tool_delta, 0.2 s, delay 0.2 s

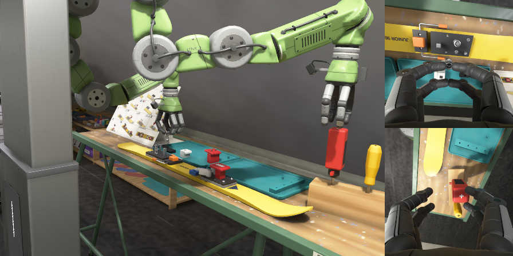R 370 138 843, -3 100 0, 55 1 83, 61, tips 18 -38 146, 18 39 146, -18 39 146, -18 -39 146. L -77 292 1269, 1 100 1, -71 0 71, 8, tips 18 12 131, 18 -12 131, -18 -7 131, -18 6 131. Base. Camera 1249, 1 20 98, 100 -4 0

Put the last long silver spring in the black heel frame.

R500500500500500500501t500499500i500500500m500500500r500500500 L518518501499501494492t500498499i500504498m500504498r500496498 B500500500
